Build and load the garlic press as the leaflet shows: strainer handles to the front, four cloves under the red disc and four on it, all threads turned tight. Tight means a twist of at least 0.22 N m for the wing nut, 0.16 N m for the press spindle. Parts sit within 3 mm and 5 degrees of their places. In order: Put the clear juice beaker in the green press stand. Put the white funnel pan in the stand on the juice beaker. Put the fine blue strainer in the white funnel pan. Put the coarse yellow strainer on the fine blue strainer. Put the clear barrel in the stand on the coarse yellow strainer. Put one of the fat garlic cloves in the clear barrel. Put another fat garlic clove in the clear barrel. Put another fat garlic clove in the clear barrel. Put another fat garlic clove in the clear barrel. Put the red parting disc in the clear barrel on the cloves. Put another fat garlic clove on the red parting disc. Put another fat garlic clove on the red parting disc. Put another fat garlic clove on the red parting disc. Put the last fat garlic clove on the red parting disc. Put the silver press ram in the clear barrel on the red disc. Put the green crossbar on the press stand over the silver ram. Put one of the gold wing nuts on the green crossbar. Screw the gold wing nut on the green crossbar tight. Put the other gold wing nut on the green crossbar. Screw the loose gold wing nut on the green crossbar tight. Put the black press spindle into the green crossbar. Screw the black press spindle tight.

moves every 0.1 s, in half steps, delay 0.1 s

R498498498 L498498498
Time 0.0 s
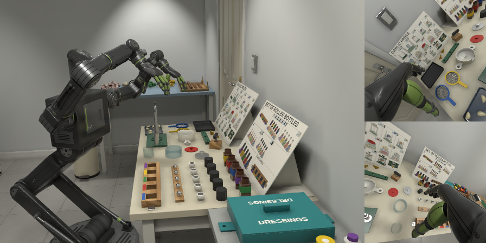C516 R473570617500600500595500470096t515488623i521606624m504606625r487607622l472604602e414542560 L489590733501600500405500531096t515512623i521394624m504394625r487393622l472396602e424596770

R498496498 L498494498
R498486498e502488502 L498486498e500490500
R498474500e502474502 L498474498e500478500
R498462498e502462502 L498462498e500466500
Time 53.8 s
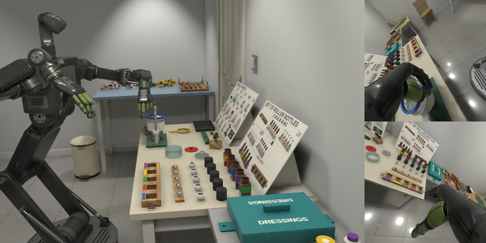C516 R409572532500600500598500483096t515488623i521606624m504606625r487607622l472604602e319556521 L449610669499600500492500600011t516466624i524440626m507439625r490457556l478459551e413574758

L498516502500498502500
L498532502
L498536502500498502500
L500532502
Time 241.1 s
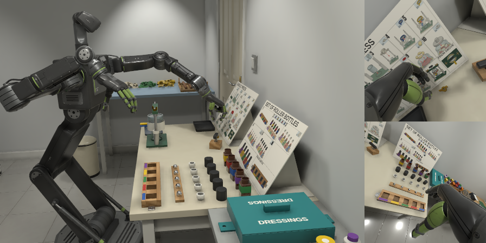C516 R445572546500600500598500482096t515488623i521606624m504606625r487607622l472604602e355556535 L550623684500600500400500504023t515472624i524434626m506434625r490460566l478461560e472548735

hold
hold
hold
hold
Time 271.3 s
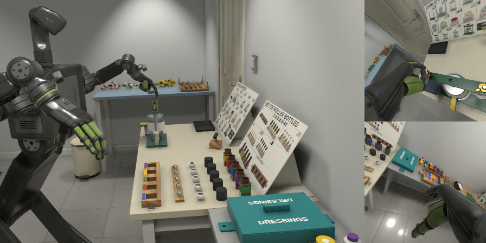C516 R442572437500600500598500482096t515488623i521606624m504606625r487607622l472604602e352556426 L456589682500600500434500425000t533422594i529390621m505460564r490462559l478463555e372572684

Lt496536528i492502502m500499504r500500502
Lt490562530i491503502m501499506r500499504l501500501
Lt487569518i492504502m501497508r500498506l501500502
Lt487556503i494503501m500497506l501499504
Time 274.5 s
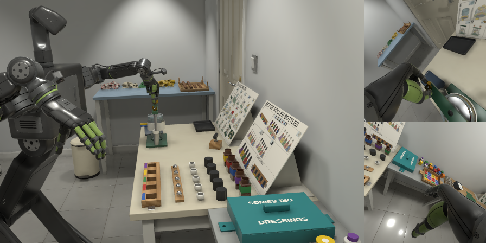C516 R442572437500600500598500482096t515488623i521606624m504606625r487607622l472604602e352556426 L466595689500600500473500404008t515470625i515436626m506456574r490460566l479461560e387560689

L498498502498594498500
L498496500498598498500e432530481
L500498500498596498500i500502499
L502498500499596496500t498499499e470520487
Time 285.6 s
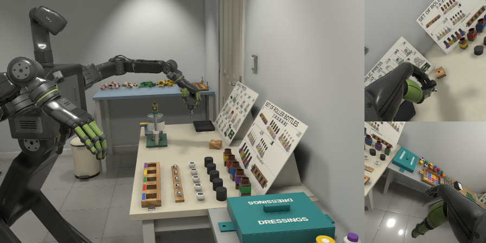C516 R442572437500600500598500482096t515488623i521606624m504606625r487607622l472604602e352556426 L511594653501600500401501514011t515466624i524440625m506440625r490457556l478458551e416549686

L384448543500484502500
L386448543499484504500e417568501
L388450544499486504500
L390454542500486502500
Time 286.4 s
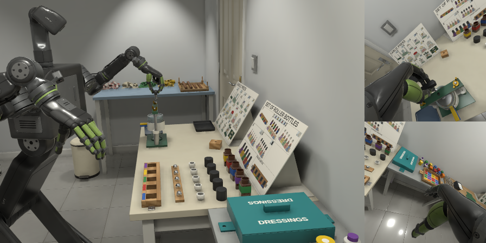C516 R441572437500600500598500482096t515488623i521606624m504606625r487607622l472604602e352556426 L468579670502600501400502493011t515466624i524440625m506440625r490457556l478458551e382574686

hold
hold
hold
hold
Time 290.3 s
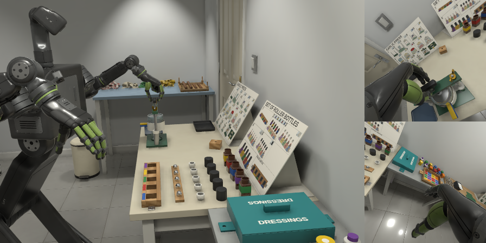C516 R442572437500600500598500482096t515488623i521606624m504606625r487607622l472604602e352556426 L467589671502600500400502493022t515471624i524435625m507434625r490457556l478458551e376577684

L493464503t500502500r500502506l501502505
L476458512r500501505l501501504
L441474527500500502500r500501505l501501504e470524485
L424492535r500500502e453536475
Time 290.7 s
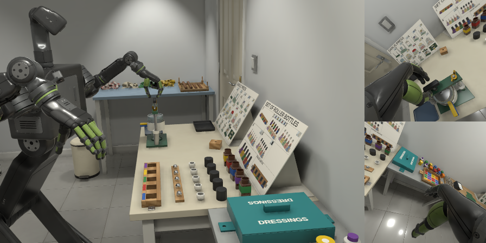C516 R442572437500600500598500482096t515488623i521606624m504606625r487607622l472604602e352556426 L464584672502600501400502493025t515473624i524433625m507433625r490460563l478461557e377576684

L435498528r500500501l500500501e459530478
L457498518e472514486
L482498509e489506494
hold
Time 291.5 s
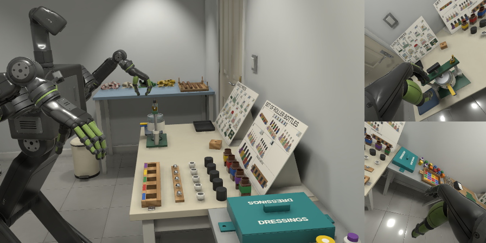C516 R442572437500600500598500482096t515488623i521606624m504606625r487607622l472604602e352556426 L450583678501600500400501493026t515474624i524433625m507433625r490460566l479461559e368583680

Lt512495501i501490501m500496502r500500501
L502500498t537478494i502468499m500483504r500501513l500499503
Lt549459479i503440484m499449500r497478546l498494526
Lt538445463i501442477m498425481r492427549l489462544
Lt506442456i500462479m498440478r493397515l477430529
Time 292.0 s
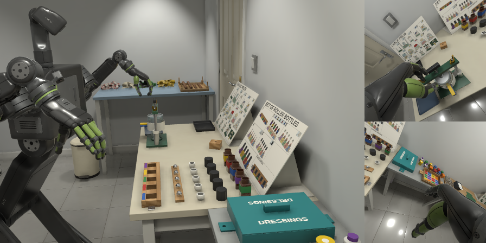C516 R442572437500600500598500482096t515488623i521606624m504606625r487607622l472604602e352556426 L450583678501600500400501493034t551455619i526400624m507412630r490460584l481460567e368583680

Lt491460468i499485488m498466478r495417485l483424499
Lt489482486i500494494r499462478l495453484
Lt494497500i501501500m500502502r500492493l501487491
Lt496507510i502507506m500547522r502521515l501502502
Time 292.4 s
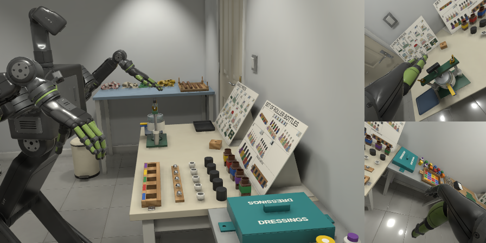C516 R442572437500600500598500482096t515488623i521606624m504606625r487607622l472604602e352556426 L450583678501600500400501493028t560398575i526361602m504350605r482357600l459383591e368583680

Lt490514515i502520516m501596504r505576518l506538516
Lt481519515i502524517m501600457r507602480l515574497
Lt479515510m501560438r506577444l517573464
Lt485510503i500511505r503532447l506543454
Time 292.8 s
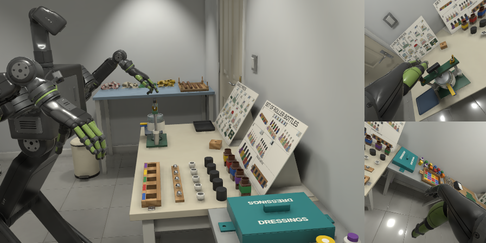C516 R442572437500600500598500482096t515488623i521606624m504606625r487607622l472604602e352556426 L450583678501600500400501493000t548411591i529378616m505445609r487432616l472421604e368583680

Lt492504501i500505502l505508469
Lt498503500m500499496r500500494l504499491
L504500499t500502501r500499495l501499495
L522502487m500500499
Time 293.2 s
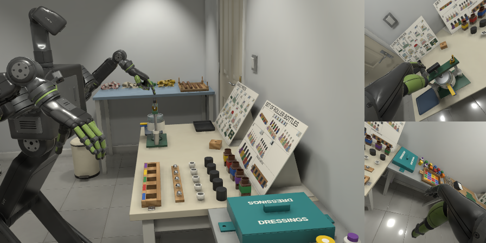C516 R442572437500600500598500482096t515488623i521606624m504606625r487607622l472604602e352556426 L450583678501600500400501493000t532420594i529390621m506460565r490464563l477463558e368583680

L542506476t500501500l500500498
L536510479l500500499
L518514491
L503522494e493510493
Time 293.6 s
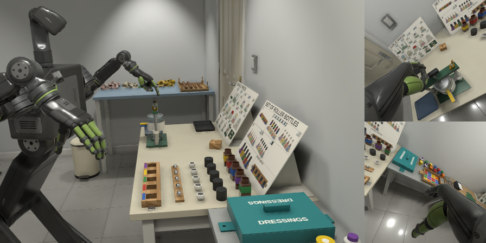C516 R442572437500600500598500482096t515488623i521606624m504606625r487607622l472604602e352556426 L456584675500600500400500493000t533422594i529390621m506460564r490463559l478463555e371580682

L500530488e489516490
L499524482e493512491
L495512477
L484504473
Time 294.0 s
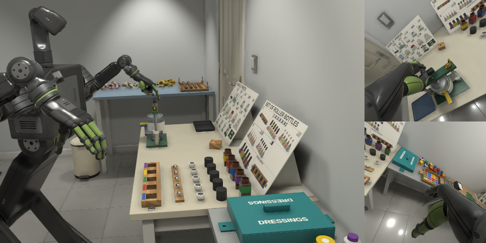C516 R442572437500600500598500482096t515488623i521606624m504606625r487607622l472604602e352556426 L457590672501600500400501493000t533422594i529390621m506460564r490463559l478463555e369582680

L470500469
L458498481
L454498499e467522477
L458500522e473524476
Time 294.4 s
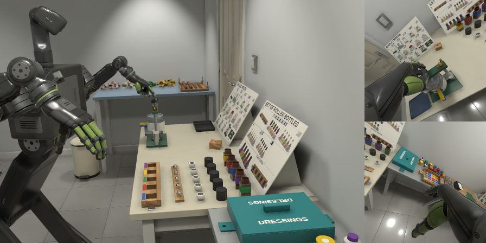C516 R442572437500600500598500482096t515488623i521606624m504606625r487607622l472604602e352556426 L451590667501600501400501492000t533422594i529387620m506460564r490463559l478463555e364584677

L470500538i499504501
L491500547
L511502550i498503501
L532500539
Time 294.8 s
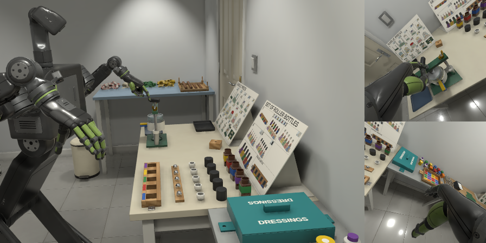C516 R441572437500600500598500482096t515488623i521606624m504606625r487607622l472604602e352556426 L444590673501600500400501493000t533422594i530391621m506460564r490463559l478463555e360588674

L545500523i497500500e533488521
L551500500
L547500481
L532500462i500495499
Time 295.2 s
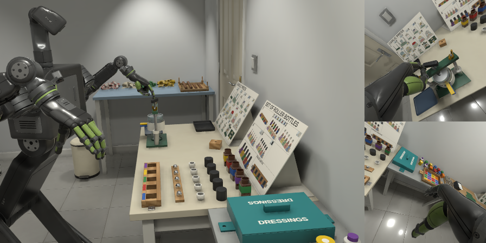C516 R441572437500600500598500482096t515488623i521606624m504606625r487607622l472604602e352556426 L452590679501600500400501493000t533422594i527395623m506460564r490463559l478463555e365585678

L515500452i502495499
L493500450500500500500i502496499e498506498
L474498458i503498499e485512490
L459498476i503499500e472518482
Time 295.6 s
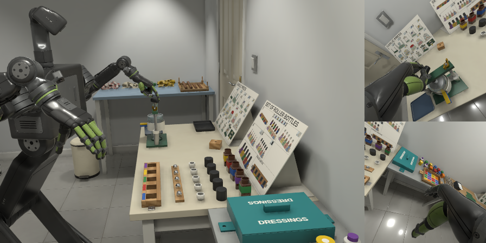C516 R442572437500600500598500482096t515488623i521606624m504606625r487607622l472604602e352556426 L455591670501600500400501492000t533422594i526388621m506460564r490463559l478463555e368583679

L452498495i503501500e465522474
L455500517i502504501e467520475
L466500537i500506502e475514480
L486502549i499505502
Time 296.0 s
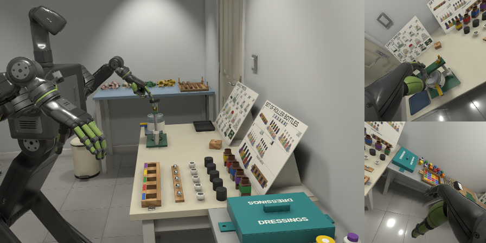C516 R442572437500600500598500482096t515488623i521606624m504606625r487607622l472604602e352556426 L446591668501600501400501492000t533422594i531386620m506460564r490463559l478463555e361587675

L509500550i498504502
L530500541
L544502527i497501500
L550502504i497499499e535486522
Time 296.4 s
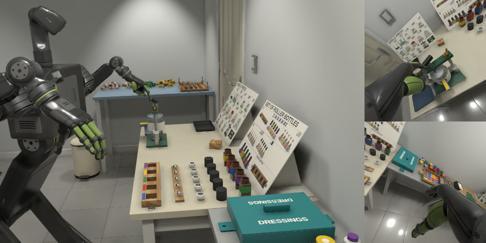C516 R441572437500600500598500482096t515488623i521606624m504606625r487607622l472604602e352556426 L446591678500600500400500493000t533422594i530393622m506460564r490463559l478463555e361586675

L547500483i498497499e533488519
L536500465i500497499e524490514
L519500454i501496499e513494508
L495498451i502496499e500502498
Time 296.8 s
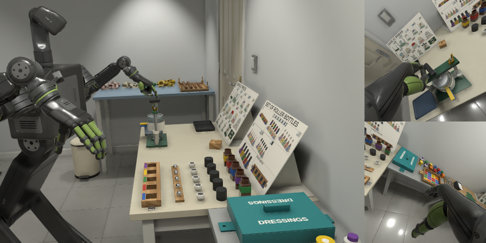C516 R442572437500600500598500482096t515488623i521606624m504606625r487607622l472604602e352556426 L455591676500600500400500492000t533422594i526393622m506460564r490463559l478463555e368583679

L476498456i503496499e485510490
L460498472e472516482
L453498491i503501500e465520476
L455500513e465518476
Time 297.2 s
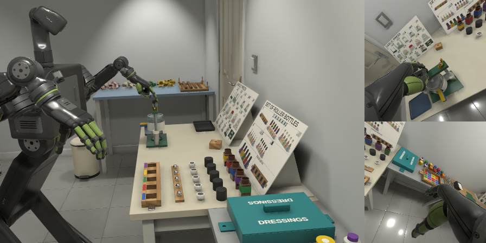C516 R442572437500600500598500482096t515488623i521606624m504606625r487607622l472604602e352556426 L452591667501600501400501492000t533422594i529386620m506460564r490463559l478463555e365585677

L465500533i500503501e473514480
L483500546i499504502e487506490
L504500551i498504502e502496502
L526502542i497504501e516488515
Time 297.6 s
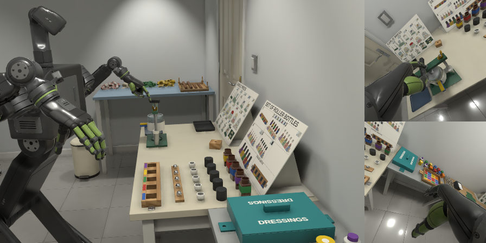C516 R441572437500600500598500482096t515488623i521606624m504606625r487607622l472604602e352556426 L444591673501600500400501493000t533422594i531388620m506460564r490463559l478463555e360588673

L542502531e527486520
L549500510i497500500e533484523
L548500489i498499500e531484521
L532500487
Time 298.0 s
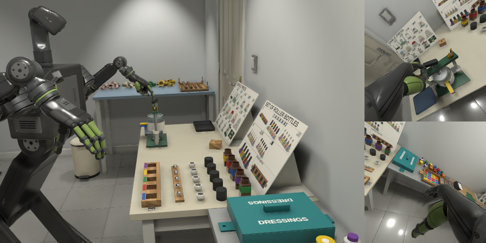C516 R441572437500600500598500482096t515488623i521606624m504606625r487607622l472604602e352556426 L451591679500600500400500493000t533422594i528395622m506460564r490463559l478463555e365585677

Li501496499
hold
Li502495498
Li502495498
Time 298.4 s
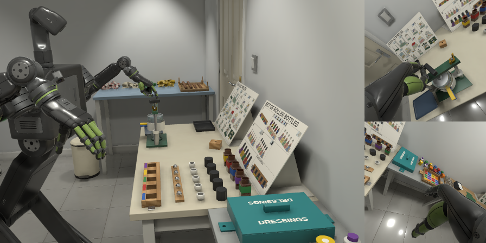C516 R442572437500600500598500482096t515488623i521606624m504606625r487607622l472604602e352556426 L455591678500600500400500492000t533422594i527393622m506460564r490463559l478463555e367584679

L506500485
L512500463i502496499
L503498452i503497499
L487498452i503499499e495510493
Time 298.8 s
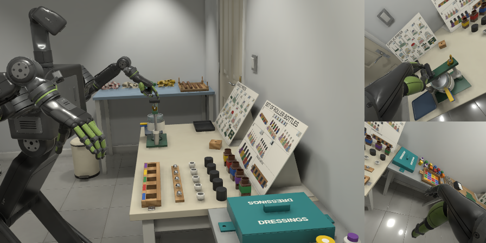C516 R442572437500600500598500482096t515488623i521606624m504606625r487607622l472604602e352556426 L456591674500600500400500492000t533422594i527389621m506460564r490463559l478463555e368583679

L469498463i503500500
L456498481i502502501
L453500505i501503501
L458500526i500506502e469520475
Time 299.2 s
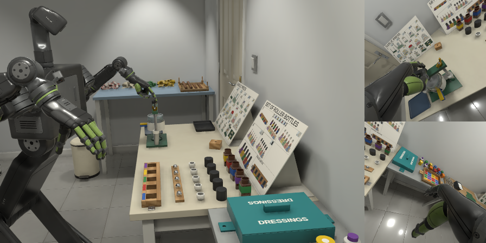C516 R442572437500600500598500482096t515488623i521606624m504606625r487607622l472604602e352556426 L450591667501600501400501492000t533422594i530384619m506460564r490463559l478463555e364586677

L474500540i499506502
L495500548i498505502
L517500547i498504502
L535500538i497502501
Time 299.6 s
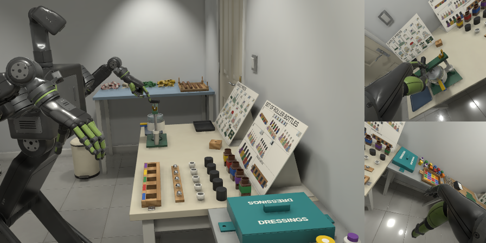C516 R441572437500600500598500482096t515488623i521606624m504606625r487607622l472604602e352556426 L444591674501600500400501493000t533422594i532390621m506460564r490463559l478463555e359588673

L546502519e533488521
L551502498i497498499e537488522
L544500476e530488519
L530500460i500496499e521492511
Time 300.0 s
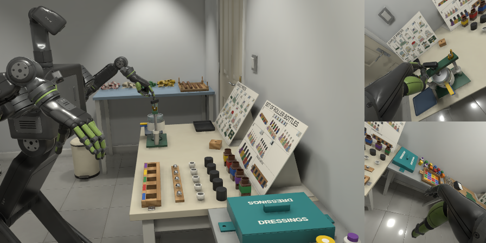C516 R441572437500600500598500482096t515488623i521606624m504606625r487607622l472604602e352556426 L452592678500600500400500493000t533422594i528395623m506460564r490463559l478463555e365585678

L516500464i501495499
L505498481i502496499
L499488496i503498499
L497474504i503499499
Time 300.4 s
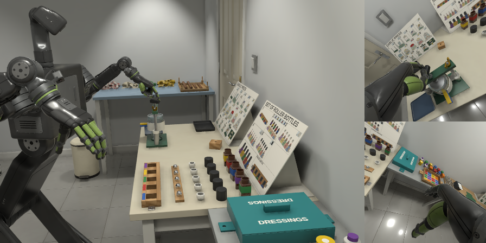C516 R442572437500600500598500482096t515488623i521606624m504606625r487607622l472604602e352556426 L456592673500600500400500492000t533422594i526390621m506460564r490463559l478463555e368584679

L499462506i503500500
L502456502i501501500
L502466500
L502484500
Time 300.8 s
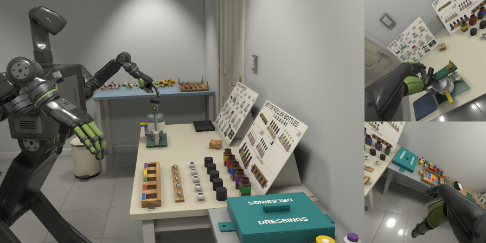C516 R442572437500600500598500482096t515488623i521606624m504606625r487607622l472604602e352556426 L456584673501600500400501492000t533422594i530389621m506460564r490463559l478463555e371581681

hold
hold
Lt500500501i499500501
Lt500508510i497501501m500500501
Lt496533527i492502502m500499504r500499501
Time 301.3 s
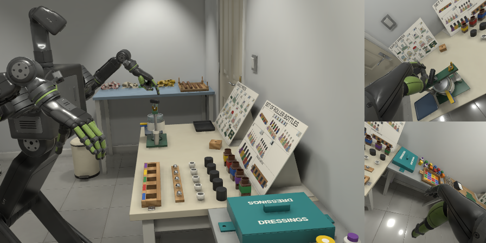C516 R442572437500600500598500482096t515488623i521606624m504606625r487607622l472604602e352556426 L456583673500600500400501492000t533422594i529389621m506460564r490463559l478463555e372580682

Lt491562531i491504502m500498507r500500502l501499501
Lt487572520i492504502m501499506r500499505
Lt486556505i493503501m501498505r500499504l501499504
Lt490535496m500498504
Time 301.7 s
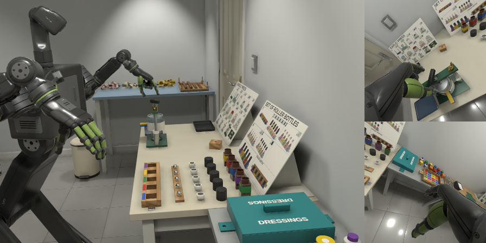C516 R442572437500600500598500482096t515488623i521606624m504606625r487607622l472604602e352556426 L456583673501600500400501492037t525477627i520393623m506459570r490462561l478462555e372580682

Lr500499501
Lr500499501
L507500497500494500500t499492501i500507502r500499502l500499501e508502501
L526502492500472502500t500485501i500512502r500499502e525490510
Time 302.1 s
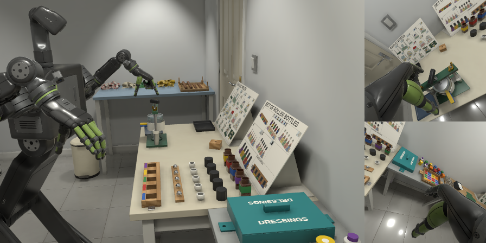C516 R442572437500600500598500482096t515488623i521606624m504606625r487607622l472604602e352556426 L456583673501600500400501492071t516511623i515394624m506457574r490461564l479462559e372580682

L544504489500450502500i500512501
L548506487502444500500t500490500i500512500
L540504488502452500500t500489500i500511500
L524502491500472500500t500487500i500512500
